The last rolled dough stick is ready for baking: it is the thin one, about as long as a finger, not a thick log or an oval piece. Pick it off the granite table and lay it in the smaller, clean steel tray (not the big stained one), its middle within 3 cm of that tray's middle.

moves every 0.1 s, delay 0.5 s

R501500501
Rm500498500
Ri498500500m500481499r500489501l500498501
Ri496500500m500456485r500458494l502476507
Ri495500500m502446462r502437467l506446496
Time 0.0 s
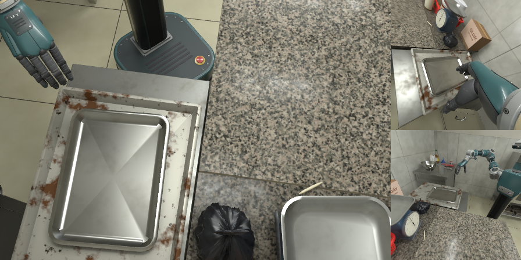C571 R422679353500600500560500420096t515488623i521606624m504606625r487607622l472604602e360629439

Rm502460457r503451448l507440468
Ri498500500m502484470l505463455
Rl501490466
Rm500499494
Rm500500496r500500498l500502495
Rr500501496l501501497e497507497
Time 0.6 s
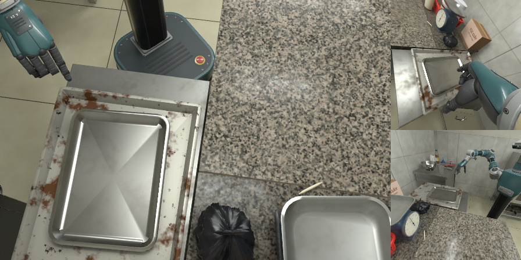C571 R422679353500600500560500420072t515488623i516604624m506545585r490540580l478541585e360629439

Re494514495
Rr500500498e493518493
R504500499t500504501i500497501r500500499e494516492
R512502496500501498500t500509502i500491502e498509487
R522505492501503497500t500511501i500489501e501501480
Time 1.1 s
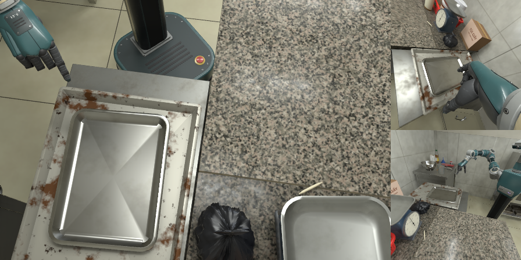C571 R422678353500600500560500420072t515488623i515606624m506544575r490540569l479539561e360630439

R535509486501504496500t500512500i500488499
R545512482501503496500t500510495i500489492
R549513480501503496500t500510490i500488485
R549513480501504495500t501511483i501489484
R548514482500504495500t501510486i501490490
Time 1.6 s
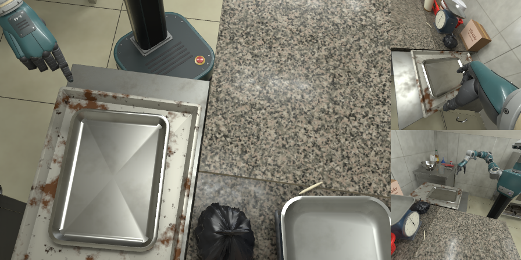C571 R428680350503600501558499419056t515498625i515594626m506544575r490540566l479539560e358636433

R546514483500504495500t500511492i501490497
R543513484500503495500t500511498i501489500
R540512486500503496500t501512499i501495500
R536512487500503496500i501495500
R535512487501503496500t500496499i501497499m500500499r500500499l500500499e533583460
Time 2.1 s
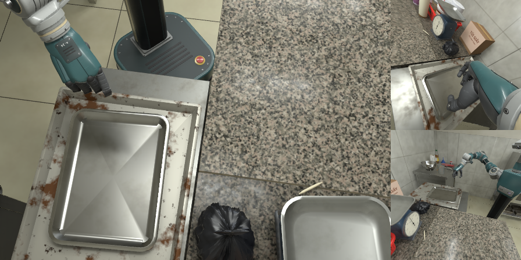C571 R454687340512599503553496415028t517516608i516575608m506544575r490540566l479539560e364639406

R536512487501503496500t500494500i500498500
R541513486500503497500t500499500i500499500
R545516485500503496500m500500501
R547517484500503495500t500504500l500500501
R546518484500504495500t500502499i500497499m500500501l500500501
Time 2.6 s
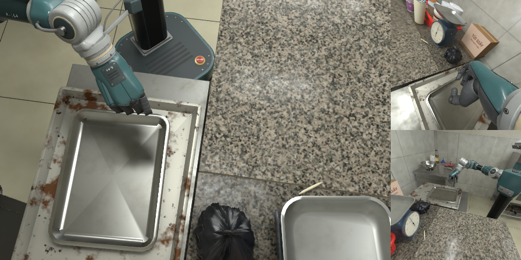C571 R471693333519598504548494412012t517528606i518566608m506544574r490540566l479539560e376673381

R546519483501504495500t500508497i501491496m500500497r500500498l500500498
R546520483501504495500t500501500i499500500m500500499r500500501l500499500
R545520483500504495500t500500501i499503501m500500501r500500501l500500501
R544521484500504495500i499505502m500500502l500500501
R544521484500503495500
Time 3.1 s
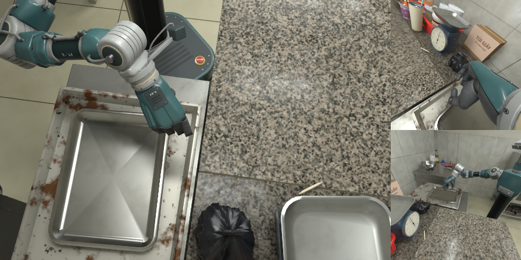C571 R495702324527596504542492409012t517527606i518564608m506544575r490540566l479539560e401694369

R544522483500504495500
R543523483500504495500
R542525484500504495500
R541526484500504494500
R540527484500504494500
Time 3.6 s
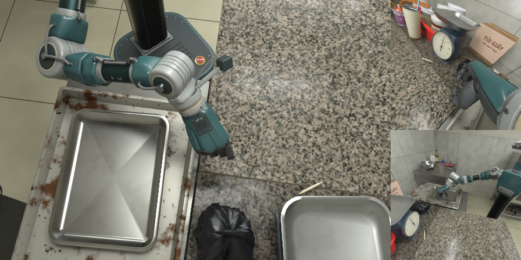C571 R519713314535594504535491407010t517529606i518564608m506544574r490540566l479539560e423704365

R534524486500504495500
R527521489500504495500
R518516493500504495500
R511512495500503496500
R506507497
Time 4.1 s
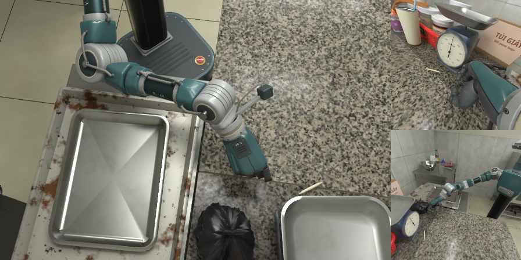C571 R544727304544590503527490404010t517529606i518565608m506544574r490540566l479539560e444709367

R503504499
hold
hold
R500499501
hold
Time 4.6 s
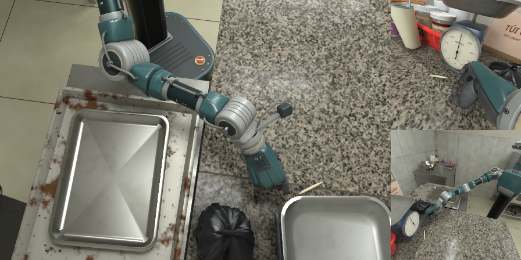C571 R552734301549587502522490403010t517529606i518565608m506544574r490540566l479539560e454710369

R501499501
R507500500
R515501497e516491499
R523504495e526487500
R528507493e534485503
R530511493e538482506
R528514493
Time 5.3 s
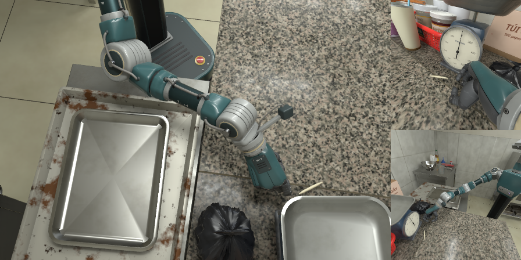C571 R553734300550587502522489403010t517529606i518565608m506544574r490540566l479539560e455710370

R519515496
R511514499
R505511499
R503509500500501499500
R501506502
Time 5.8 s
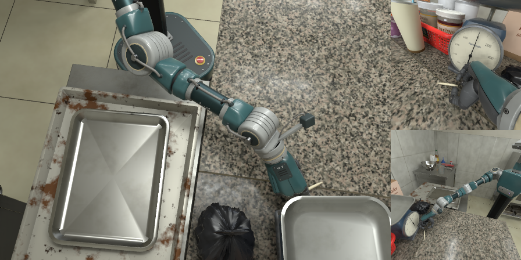C571 R567740296550587502522490403010t517529606i518565608m506544574r490540566l479539560e472701371

R500504502
R499502502
hold
hold
hold
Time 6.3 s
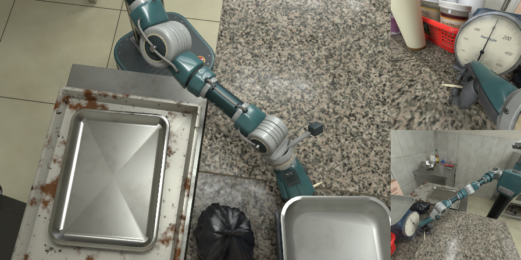C571 R571746295550586502521490403010t517529606i518565608m506544574r490540566l479539560e479698374

hold
R499498503
R499498504
hold
R499499503
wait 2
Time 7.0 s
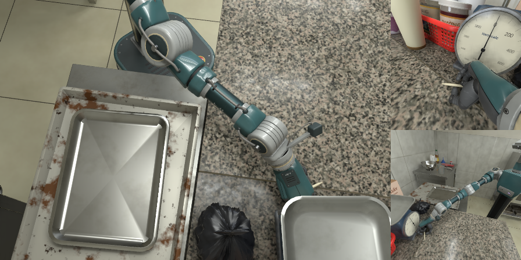C571 R571746295550586502521490403010t517529606i518565608m506544574r490540566l479539560e480698374

R499500502501500500500
R499501502502500501500
hold
hold
hold
Rt500505500i500495500
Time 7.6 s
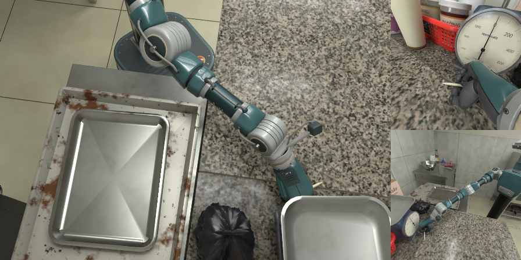C571 R571746296550586502521490403010t517529606i518565608m506544574r490540566l479539560e479699374

R500501503
Ri501495500
R499500502i501495500
Rt500501501i501495500
Rt499501501i500495500
Rt499503501i500495500
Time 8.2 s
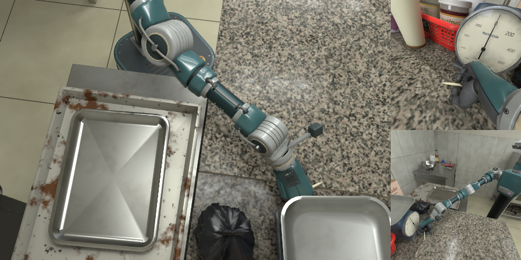C571 R571747296549587504521492403005t518533606i518561608m506543574r490540566l479539560e480698374

Ri500495499
Rt500504500i501495499
Ri501495499
Rt500504500
Rt499505500
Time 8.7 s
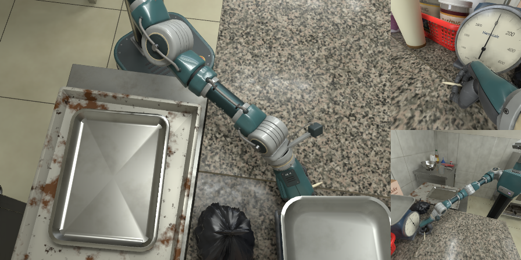C571 R571747296549587504521492403000t518535606i519554608m506543574r490540566l479539560e480698374

R500497502t499501499i500499499
R500494502t499502498i500497498m500500498r500500499l500500499
R500491502m500500497r500500498l500500498
R499488503r500500497
R499486502m500500498l501501498
R499484502
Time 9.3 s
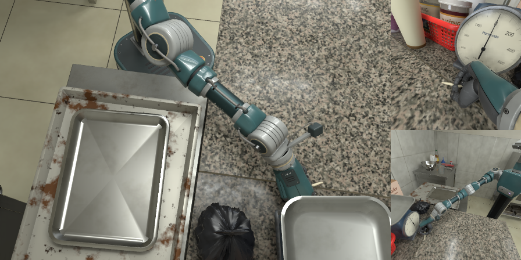C571 R571747296549587504521492403000t518538608i519551609m506543574r490540566l479539560e480698374

R500483502r500501499
R499485502
R500490502
hold
hold
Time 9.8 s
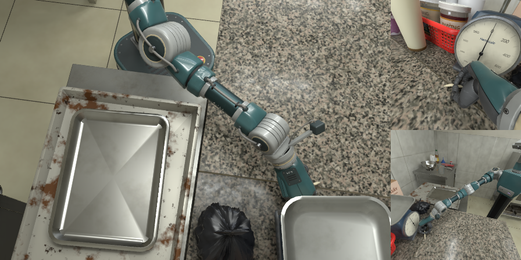C571 R571741296549587503521492403000t518538607i519550608m506544571r490540563l479540557e478698373

hold
R494496507500499500500
R486492513500497500500
R475489516500496500500
R466488517500495500500
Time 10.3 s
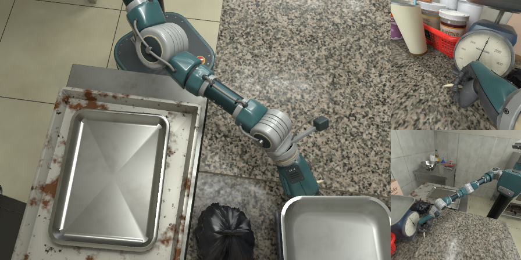C571 R571737296549587503521492403000t518538607i519550608m506544571r490541563l479540557e477697372

R456488516500494500500
R449489513501494500500e444512493
R446491509501494500500e443506494
R445492507501494500500
R445493505501494500500
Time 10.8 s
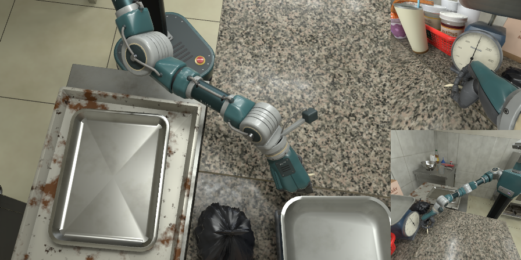C571 R561733301549587506526491404000t518538607i519550608m506544571r490541563l479540557e463706370

R444494504501494500500
R444494502500494500500
R444495501500494500500
R444496500501494500500
R444497500501494500500
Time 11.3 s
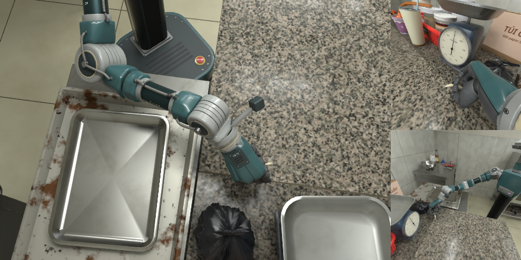C571 R530728306548587511536492407000t518538607i519550608m506544571r490541563l479540557e433710368

R444498499500494500500
R444499499500494500500
R444500499500494500500
R444502499501494500500
R445504499501494500500
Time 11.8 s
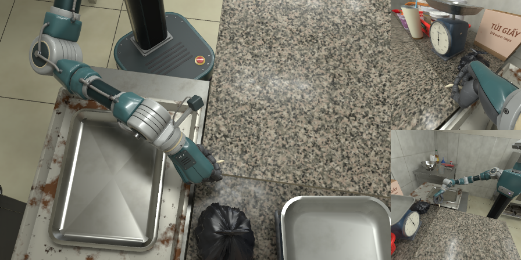C571 R503727306547587516545492411000t518538607i519550608m506544571r490541563l479540557e407706372

R446506499500495500500
R446510499500495500500
R448514499500494500500
R456520500500494500500
R465525501500494500500
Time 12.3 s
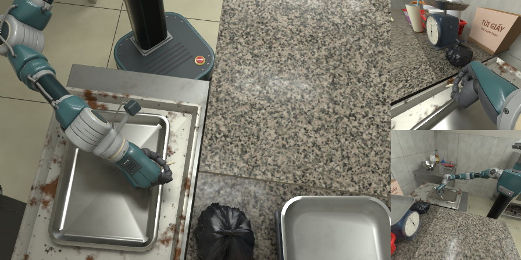C571 R474728305545587521554492416000t518538607i519550608m506544571r490541563l479540557e387697379

R477526501501495500500
R487525501501495501500
R494521502500496501500
R497516502499497500500
R499511502500498500500
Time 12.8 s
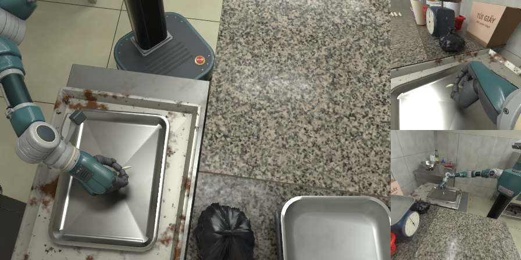C571 R449737304544587525562491422000t518538607i519550608m506544571r490541563l479540557e380696385

R500506501
R500502501
hold
hold
hold
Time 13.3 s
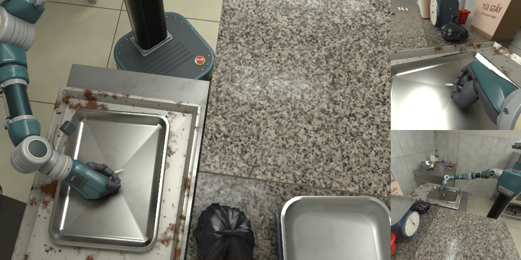C571 R445748304542586528567492426000t517538607i519550608m506544571r490541563l479540557e384702385

hold
hold
R501499501
hold
R501500501
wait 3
Rt500500499i500502499r500500501
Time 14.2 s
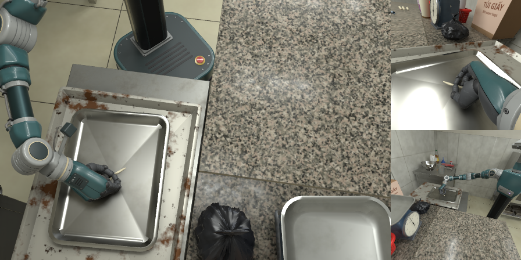C571 R445748304541587528567492426000t517538607i519550608m506544571r490541563l479540557e384702385

Rt500495501i499509500m500500502r500500502l500500501
Rt500492500i498514500r500499503l500499503
Rt500492500m500500502r499500502
Rm500500502r499500502
Rr500500501
Ri500501500
R500498502
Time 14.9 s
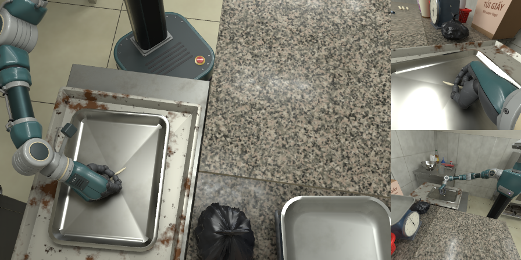C571 R445748304541587528567492426003t517533607i518559608m506544572r491540564l479540558e384702385

R500494502
R500488501
R500479501e495488497
R500469501
R500459502
R500454502
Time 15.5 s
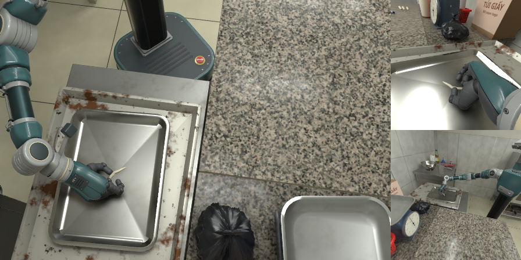C571 R445748304541587528567492426011t517529606i518565608m506544574r490540566l479539560e384702385

R500456502
R501463501
R501478501
R500491502
hold
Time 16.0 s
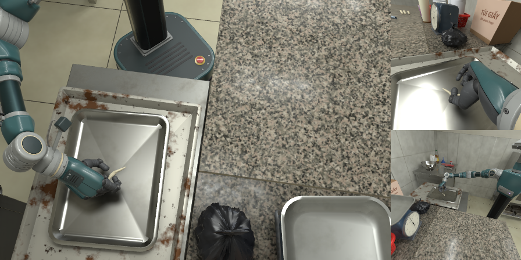C571 R445731304541587528567492426011t517529606i518565608m506544574r490540566l479539560e380693384

hold
hold
hold
hold
hold
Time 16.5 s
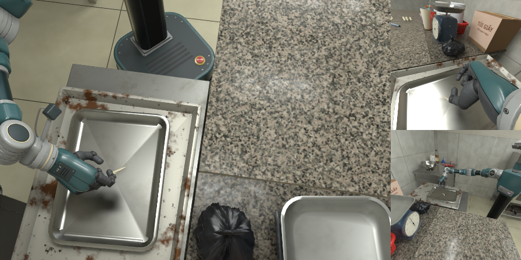C571 R445721304541587528567492426011t517529606i518565608m506544574r490540566l479539560e379689383

hold
hold
hold
hold
hold
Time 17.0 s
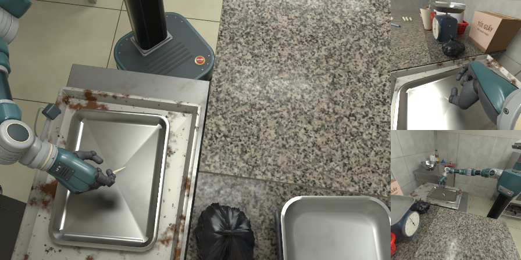C571 R445721304541587528567492426011t517529606i518565608m506544574r490540566l479539560e379689383

hold
hold
hold
hold
hold
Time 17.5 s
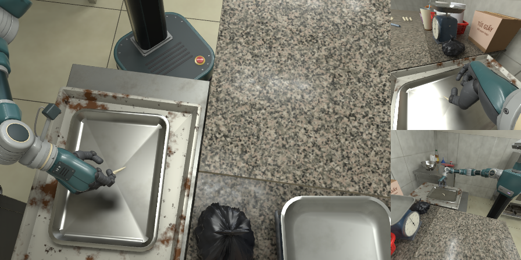C571 R445721304541587528567492426011t517529606i518565608m506544574r490540566l479539560e379689383

done
